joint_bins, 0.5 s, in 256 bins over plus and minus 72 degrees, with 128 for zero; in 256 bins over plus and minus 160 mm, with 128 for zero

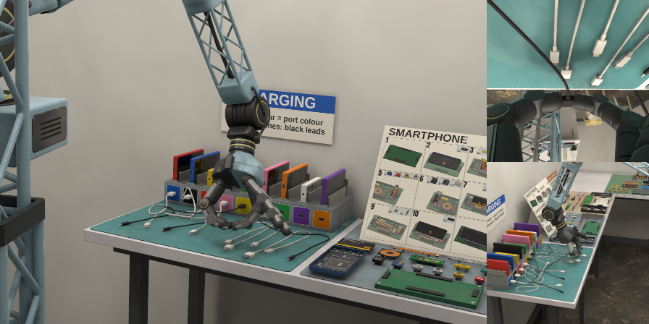R joints 26 59 -10 95 -5 53 78, 503 -364 50, -49 5 -87, -27 -96 9, 10, tips 0 -18 157, 30 124 158, 0 15 159, -30 124 157. Torso joints 645. Camera -938 -542 495, 97 10 -20, 12 -99 5

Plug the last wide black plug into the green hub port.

130 126 130 127 126 129 124 0 128 128 128 128 128 128 128 128 128 128 128 128 128
